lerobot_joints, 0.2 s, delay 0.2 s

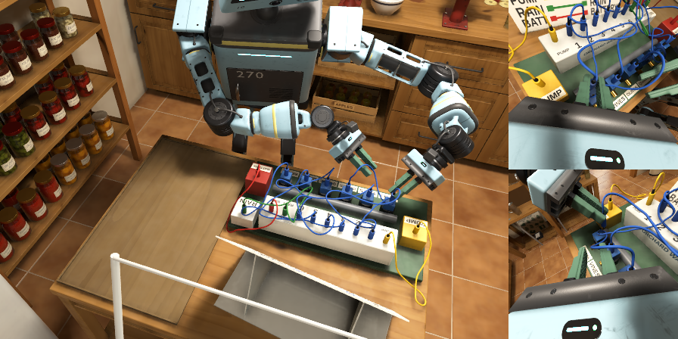R joints 92 -18 -81 77 -155 52 47, 465 335 134, 49 72 -49, 83 -56 0, 24. L joints 69 73 -41 89 -61 63 -58, 545 402 127, 39 -67 -64, -86 -51 1, 13. Torso joints 419. Base. Camera 1320 56 1023, -68 -5 -73, -8 100 1
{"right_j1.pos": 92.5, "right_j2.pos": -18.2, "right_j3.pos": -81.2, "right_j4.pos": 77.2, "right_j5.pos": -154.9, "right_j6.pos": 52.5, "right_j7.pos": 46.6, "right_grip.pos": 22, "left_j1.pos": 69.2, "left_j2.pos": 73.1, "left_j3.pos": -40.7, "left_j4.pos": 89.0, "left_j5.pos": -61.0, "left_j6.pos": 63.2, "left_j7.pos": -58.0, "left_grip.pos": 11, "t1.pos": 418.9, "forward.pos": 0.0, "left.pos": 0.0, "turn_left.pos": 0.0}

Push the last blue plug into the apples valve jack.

{"right_j1.pos": 92.6, "right_j2.pos": -16.9, "right_j3.pos": -81.6, "right_j4.pos": 75.7, "right_j5.pos": -151.5, "right_j6.pos": 44.2, "right_j7.pos": 41.6, "right_grip.pos": 22, "left_j1.pos": 69.2, "left_j2.pos": 73.1, "left_j3.pos": -40.7, "left_j4.pos": 89.0, "left_j5.pos": -61.0, "left_j6.pos": 63.2, "left_j7.pos": -58.0, "left_grip.pos": 0, "t1.pos": 418.9, "forward.pos": 0.1, "left.pos": 0.2, "turn_left.pos": 0.0}
